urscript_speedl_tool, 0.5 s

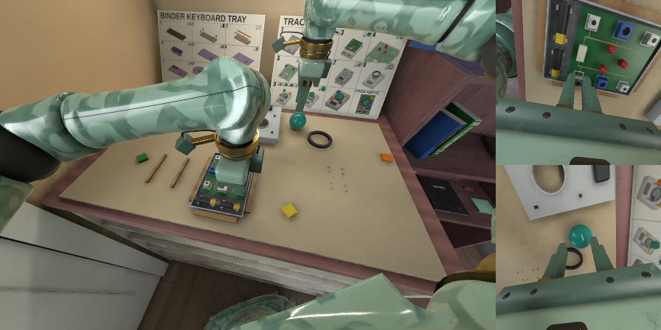R 151 260 442, 0 100 0, 19 0 98, 38. L -18 318 196, 0 100 0, 19 0 98, 12. Base. Head -16 51. Camera 364, 0 78 63, 100 0 0

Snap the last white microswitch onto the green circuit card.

speedl(in_tool([0.000, 0.000, 0.000, 0.00, 0.00, 0.00]), a=5) # right
rq_move(166) # right
speedl(in_tool([0.002, -0.001, 0.013, 0.00, 0.00, 0.02]), a=5) # left
rq_move(255) # left
set_base([0.000, 0.000, 0.000])
set_head([0.00, 0.00])
